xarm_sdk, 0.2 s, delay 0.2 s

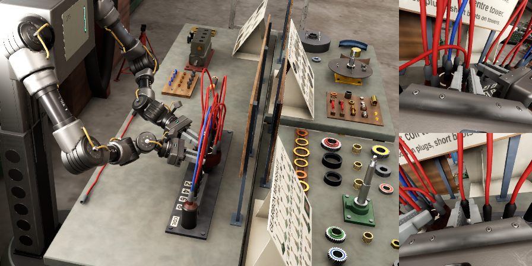R 621 -105 135, 95 16 -26, 17 -99 0, 17. L 590 -23 151, 89 -42 -20, -43 -90 0, 15. Base. Camera 810 -1589 1219, -11 83 -55, 98 18 7
right.set_servo_cartesian([621.3, -105.3, 135.5, 179.3, -74.9, 10.5])
right.set_gripper_position(134)
left.set_servo_cartesian([590.2, -23.1, 150.9, -179.8, -78.3, -25.4])
left.set_gripper_position(115)
base.move(0.0, 0.0, 0.0)

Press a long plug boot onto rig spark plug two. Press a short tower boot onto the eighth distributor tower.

right.set_servo_cartesian([621.9, -105.2, 111.2, 179.2, -74.9, 10.7])
right.set_gripper_position(0)
left.set_servo_cartesian([590.2, -23.8, 130.5, -179.7, -78.1, -25.6])
left.set_gripper_position(2)
